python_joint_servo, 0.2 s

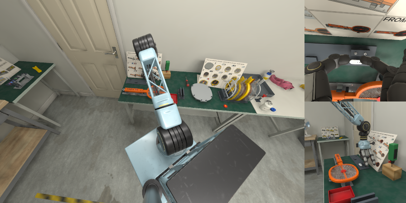R joints 14 62 -15 74 17 46 96, 811 -314 49, -1 -1 -100, -63 -77 1, 24, tips 0 -25 158, 30 125 157, 0 22 160, -30 125 157. Torso joints 571. Camera 0 163 912, 47 -32 -82, -55 -83 0
arm.servo_j([0.239, 1.074, -0.263, 1.295, 0.299, 0.811, 1.679])
arm.gripper.move(0.024)
arm.move_thumb(0.000, -0.025, 0.158)
arm.move_index(0.030, 0.125, 0.157)
arm.move_middle(0.000, 0.022, 0.160)
arm.move_ring(-0.030, 0.125, 0.157)
torso.move(0.571)

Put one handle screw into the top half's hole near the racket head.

arm.servo_j([0.236, 1.096, -0.268, 1.287, 0.301, 0.800, 1.689])
arm.gripper.move(0.015)
arm.move_thumb(0.000, -0.019, 0.158)
arm.move_middle(0.000, 0.017, 0.160)
